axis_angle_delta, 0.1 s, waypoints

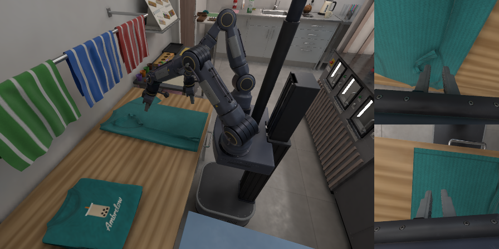R 352 -157 973, -17 -3 -98, -18 98 0, 16. L 599 10 992, 34 3 -94, -9 100 0, 22. Base. Camera 151 751 1650, 18 -70 -69, -97 -26 0

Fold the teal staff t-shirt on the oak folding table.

right position: 0.0 -0.2 0.0; rotation: -0.32 0.87 -0.37 0.2
left position: 0.0 -0.2 0.0; rotation: -0.05 -0.97 -0.25 0.8
base: 0.6 -8.2 8.1
